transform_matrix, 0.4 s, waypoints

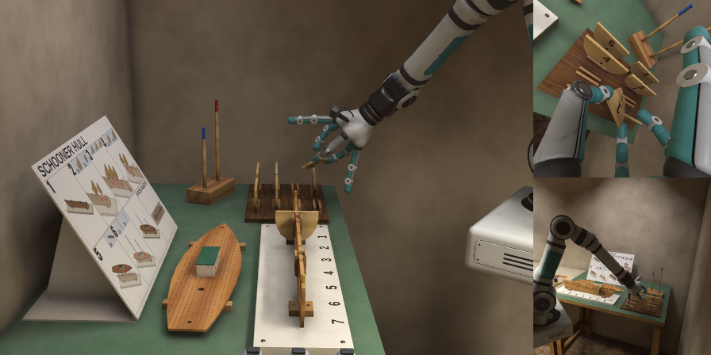R 632 -36 138, 68 26 -68, 35 -94 -1, 54, tips 0 -34 147, 110 -36 132, 19 27 146, -22 30 147, -107 -34 135. Base. Camera -173 1214 517, 59 -76 -28, -79 -62 1
matrix: 0.645 0.348 0.680 0.632 0.228 -0.937 0.263 -0.036 0.729 -0.015 -0.684 0.138; gripper: 0.054; thumb: 0.000 -0.034 0.147; index: 0.110 -0.036 0.132; middle: 0.019 0.027 0.146; ring: -0.022 0.030 0.147; little: -0.107 -0.034 0.135
base: 0.000 0.000 0.000

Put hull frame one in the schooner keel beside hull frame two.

matrix: 0.786 0.211 0.581 0.635 0.109 -0.973 0.205 -0.012 0.609 -0.098 -0.787 0.151; gripper: 0.051; thumb: 0.000 -0.033 0.147; index: 0.110 -0.036 0.131; ring: -0.020 0.028 0.146; little: -0.111 -0.036 0.131
